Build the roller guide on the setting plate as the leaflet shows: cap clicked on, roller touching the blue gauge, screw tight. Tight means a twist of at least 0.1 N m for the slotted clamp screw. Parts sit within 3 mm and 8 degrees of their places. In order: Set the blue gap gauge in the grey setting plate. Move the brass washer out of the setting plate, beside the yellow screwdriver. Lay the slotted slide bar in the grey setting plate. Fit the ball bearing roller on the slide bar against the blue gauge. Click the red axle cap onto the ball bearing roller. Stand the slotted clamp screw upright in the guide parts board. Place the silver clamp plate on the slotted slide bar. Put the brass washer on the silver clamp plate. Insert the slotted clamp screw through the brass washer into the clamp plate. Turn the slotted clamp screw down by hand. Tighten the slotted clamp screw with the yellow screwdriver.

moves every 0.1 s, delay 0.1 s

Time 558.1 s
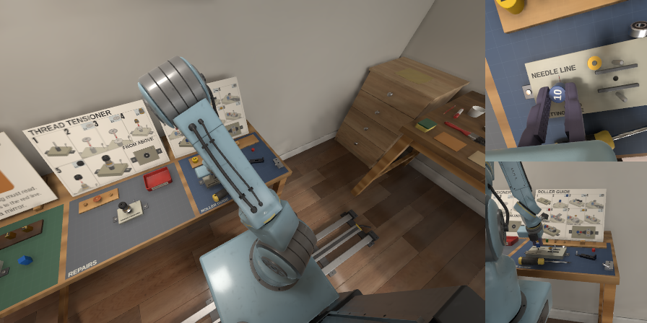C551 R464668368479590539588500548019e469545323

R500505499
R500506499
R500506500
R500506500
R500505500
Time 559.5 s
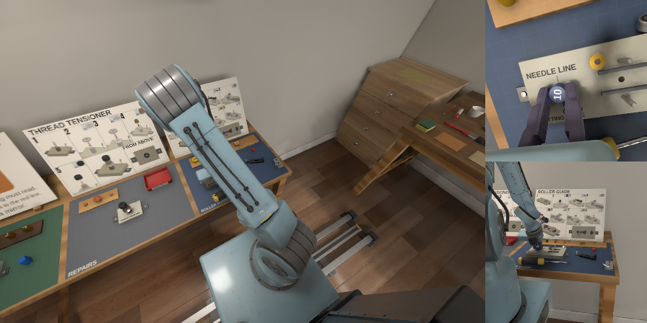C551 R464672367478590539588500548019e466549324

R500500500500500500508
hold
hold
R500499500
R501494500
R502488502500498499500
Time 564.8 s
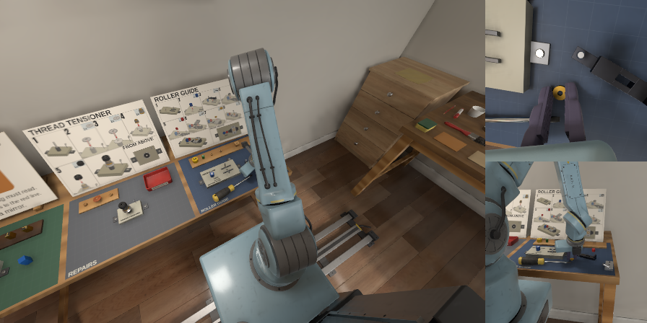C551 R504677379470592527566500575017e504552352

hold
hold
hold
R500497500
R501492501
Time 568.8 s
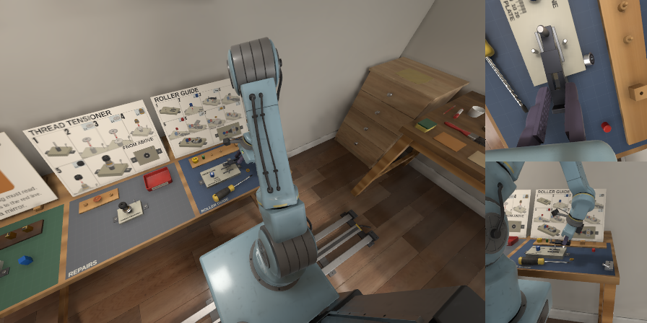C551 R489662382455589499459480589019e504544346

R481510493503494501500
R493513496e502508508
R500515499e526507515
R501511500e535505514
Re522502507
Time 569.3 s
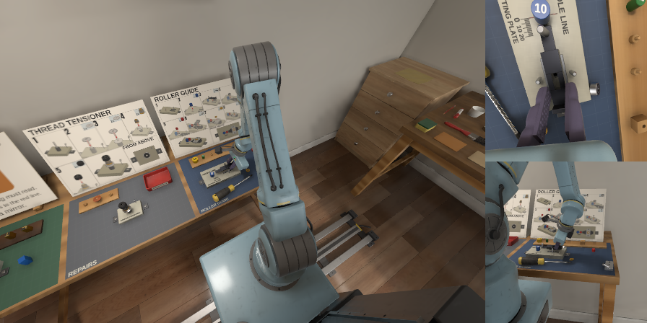C551 R481668378454589500453476585019e505546348

hold
R499499500
hold
R500500500e504500502
R501501500e513501504
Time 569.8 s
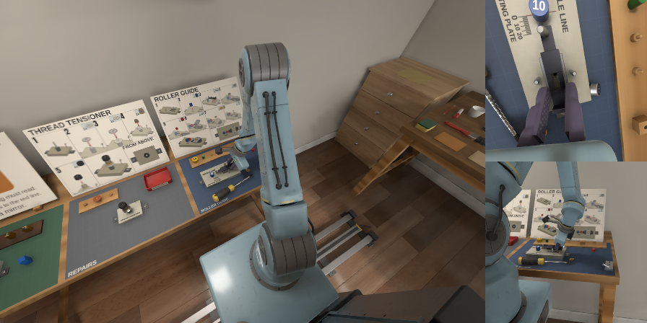C551 R481669379454589500453476585019e510547350

R501503500e519502505
R501504500e518504505
R500503500499501500500e510503504
R500502500496501498500e496502502
R500502499493500496500
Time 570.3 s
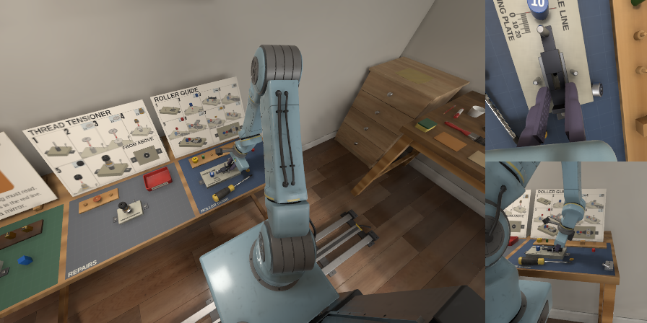C551 R482670379454589499454477586019e517548352

R499503500489499494500
R500503501487500493500
R500503501490500494500
R500503501494500496500
hold
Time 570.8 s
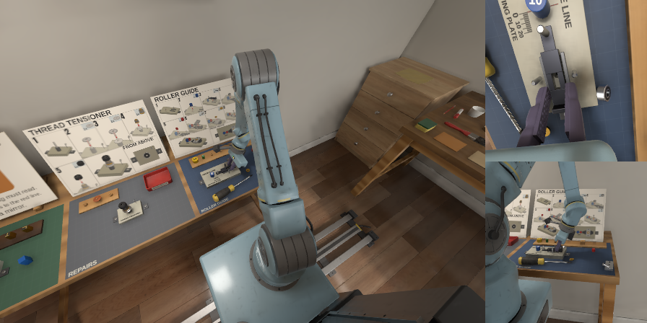C551 R482672379464592482452498588019e505551352

hold
hold
R500501500500500500510
R500501500500500500507
hold
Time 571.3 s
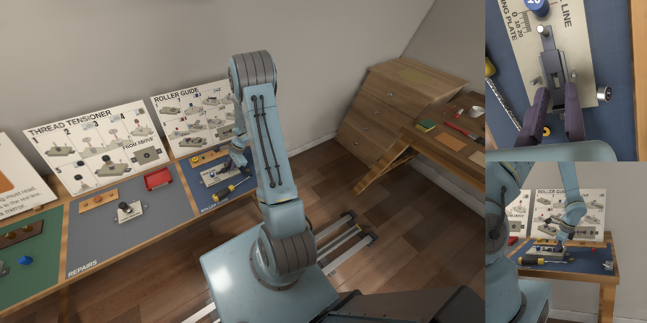C551 R482672379465592481452500588027e504552353

hold
R500498500
R499492501
R499485502499504499500
R500480506496514494500
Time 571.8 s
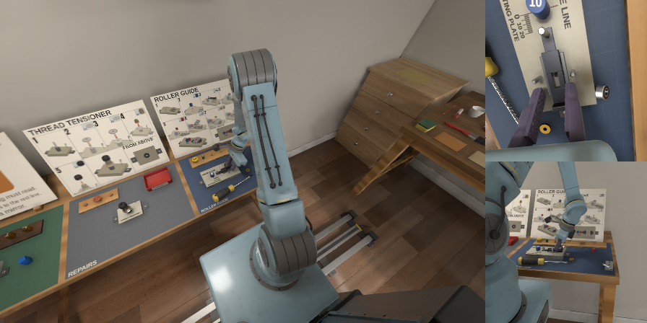C551 R481670379465592481452500588027e504551352

R501480509494524489505
R501489511494531486500
R502497512494535485500
R502502512494537485500
R501502512496538485500
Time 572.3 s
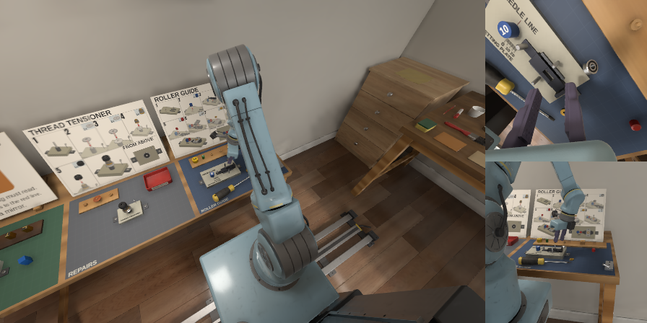C551 R482664385478596486504515599032e494547345

R501502513498538486500
R501502513499537487500
R502503512500538487500
R501505511501536488500
R501510509502530490500
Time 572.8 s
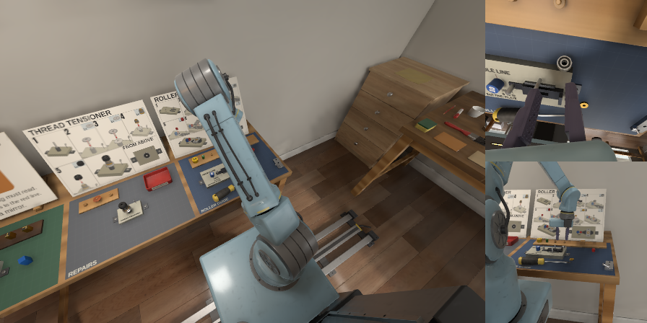C551 R483665391496600493571508570032e477553341

R502512508503523493500
R501507504502512496500
R500502501
hold
hold
R500505499493500497500
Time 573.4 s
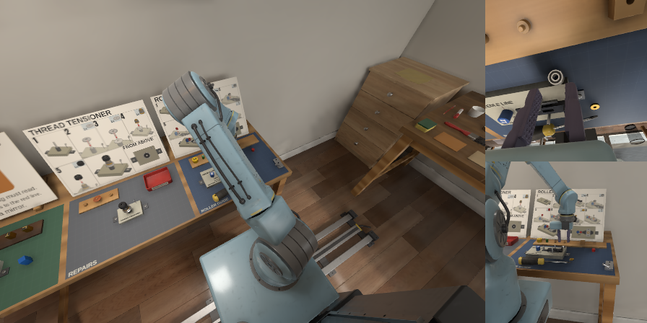C551 R483669394503600496588500548032e469560340

R499511498488500494500
R499516499490500494500
R499516499494500496500
R499511499
R499505500499500500468
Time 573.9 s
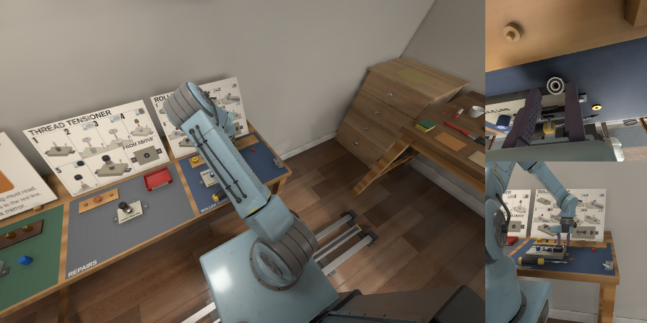C551 R483674393510598482588500548032e466569345

hold
hold
hold
hold
hold
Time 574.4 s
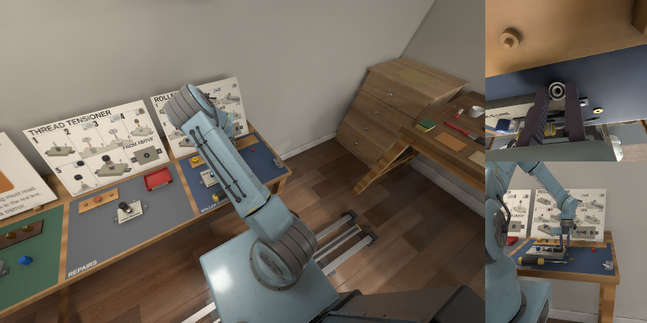C551 R483676393510598481588500548021e466570345

R500498499501500500500
R499488498502502499500
R498477496504505497500
R495475489510513494500
R492480483516522491500
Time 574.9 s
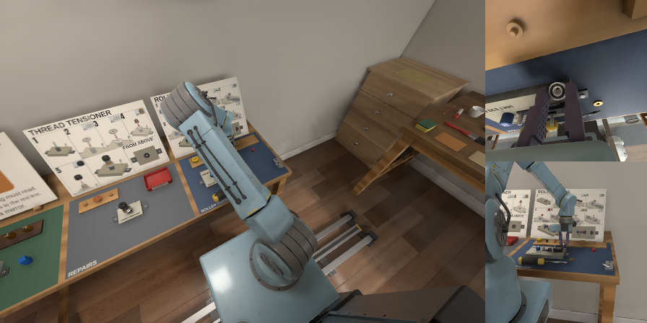C551 R482671392512598484589497545020e464566341

R490488479520526491500
R490494479522527492500
R491496479522527493500
R490497479523526495500
R490497479524525497500
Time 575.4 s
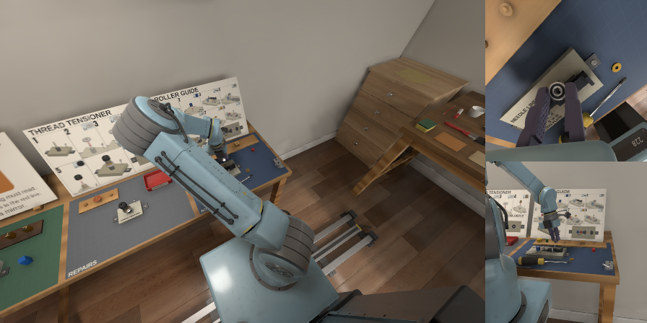C551 R478664382524596511597476495020e449562317

R490497478525525498500
R490497479525524500500
R490499480525522501500
R493506484521518501500
R495513489515512501500
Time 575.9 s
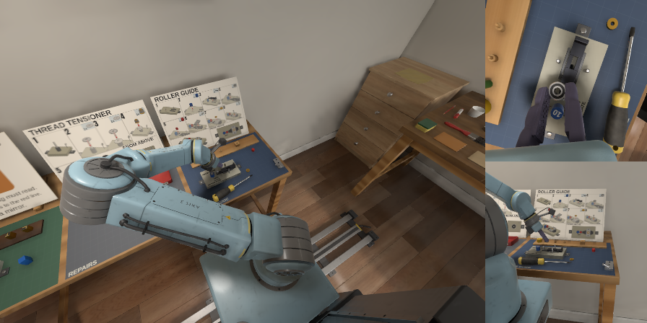C551 R472663371537584539582490443020e433574286

R498511495508506501500
hold
hold
hold
R499501500
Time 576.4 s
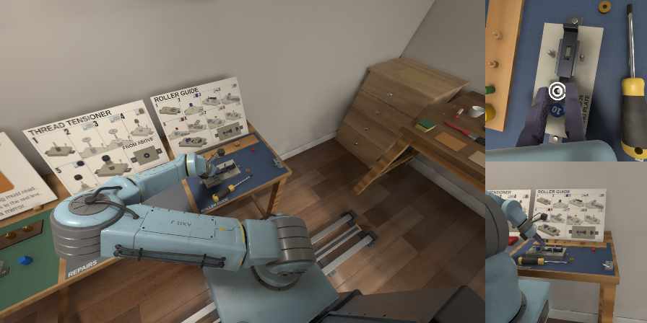C551 R471666367541579547575500434020e429584278

R499504500
R499506500
R500506500
R500505500
R500505500
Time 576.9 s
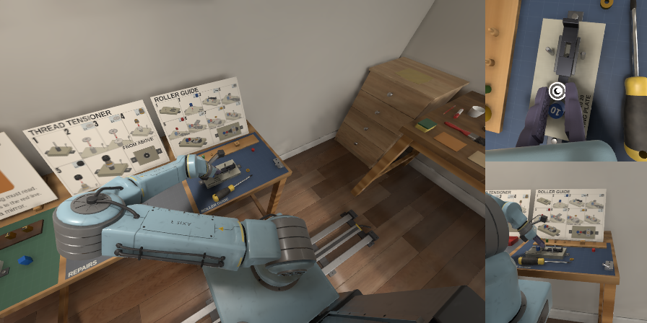C551 R471669367541579546575500434020e428585278

R500505500
R500505500
R500506500
R500506500
R500504500
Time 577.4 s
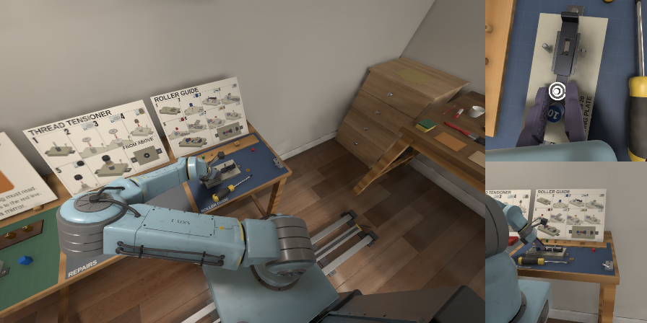C551 R471672367541579546575500434020e428586280

hold
hold
R500501500500500500510
R500501500500500500509
hold
hold
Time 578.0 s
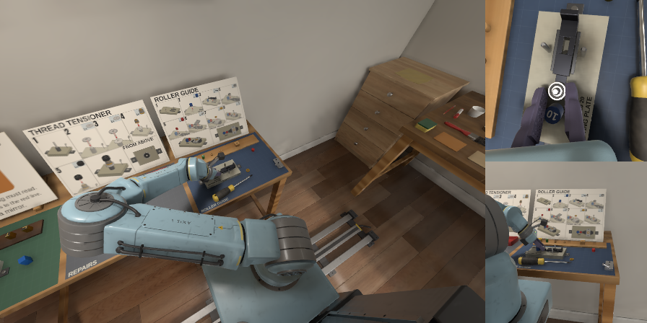C551 R471672367541579547575500434029e428587280

R500497499
R501489499
R506482503499500501497
R516479514498499501500
R526483524496497502500
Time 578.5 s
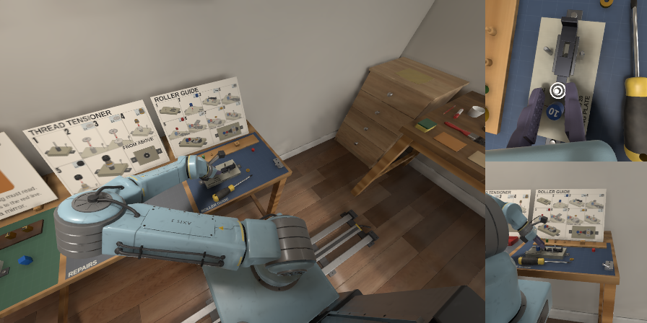C551 R472668368540579546575500434026e429583280

R533492530495496503500
R538500534496496503500e534464569
R538503536496496503500e535476566
R537503535496495503500e537482560
R538502536496495503500e542484557
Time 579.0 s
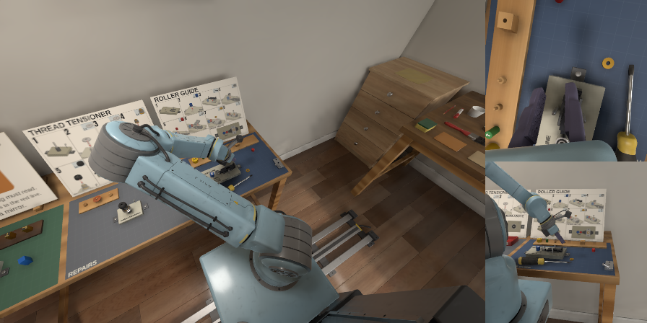C551 R489665384534584542579499439027e443566311

R540502537495495504500e542490554
R539502537495495504500
R535505533496495503500
R525512523498497503500
R515515514499498502500
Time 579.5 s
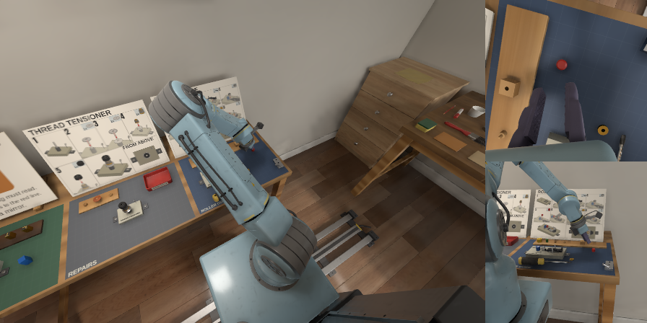C551 R510666404525589537584499446027e464563338

R506510506
hold
hold
hold
R499506501
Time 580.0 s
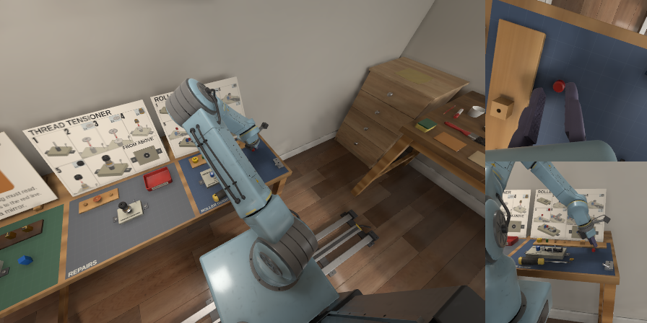C551 R514671407523590537585500448027e468566344

R498512501
R498513501
R498512501
R498508501
hold
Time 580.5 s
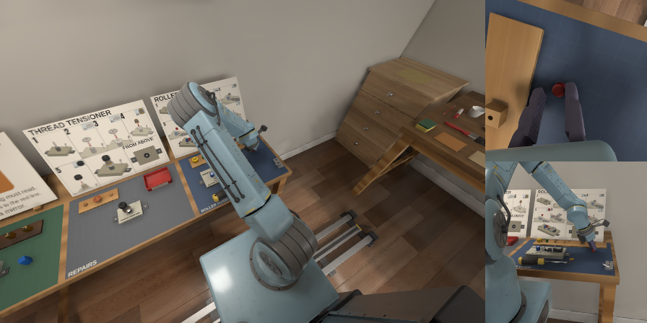C551 R513676408523590537585500448027e467569346

hold
R500500500500500500474
hold
hold
hold
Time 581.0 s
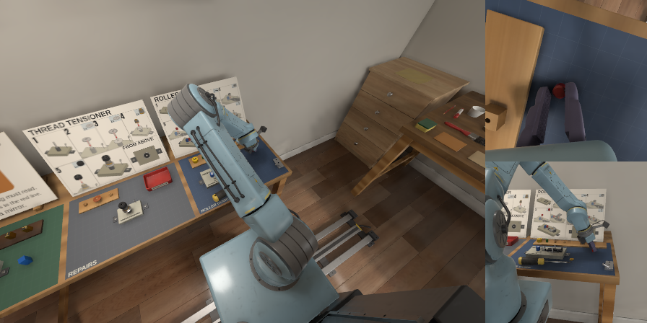C551 R513677408523590537585500448015e467570347

hold
hold
R500498500
R499488499
R496478496
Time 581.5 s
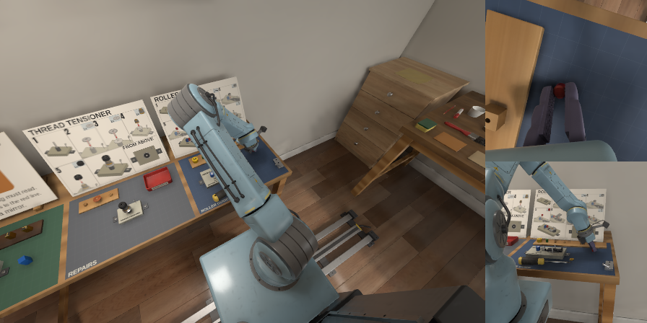C551 R513676408523590537585500448015e467570347

R485475486500502500500
R473479475500504500500
R466487468500504500500
R463493466499504500500
R463496465499505500500
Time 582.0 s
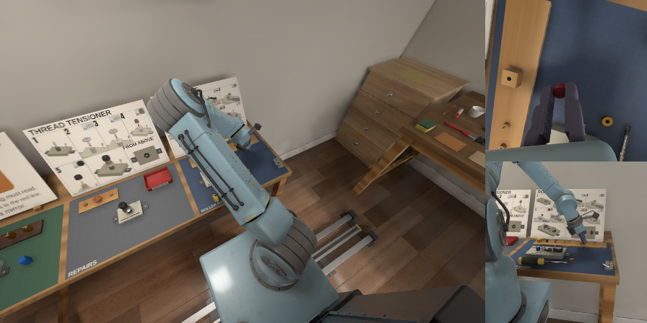C551 R503666399524590536583501444015e461560333

R462496465500505500500
R463495465500504500500
R464496465500504499500
R462496465500505499500
R464498467500505500500
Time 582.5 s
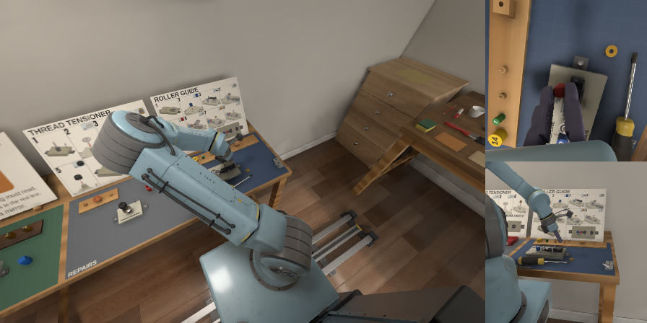C551 R482663379527590534578500438015e443563306

R474506476
R485514486500502500500
R493511494
hold
R500500500
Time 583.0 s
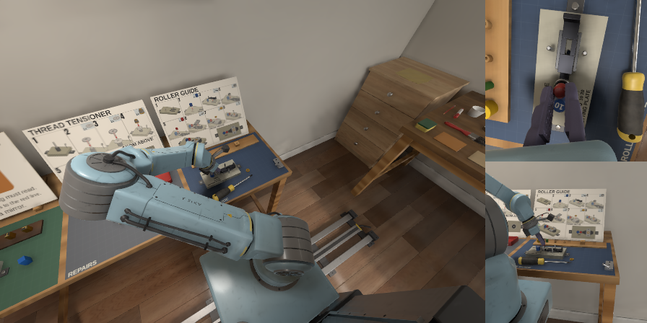C551 R471666368529590533575500434015e436570290

hold
hold
hold
R500501500
R500503501
R500505501
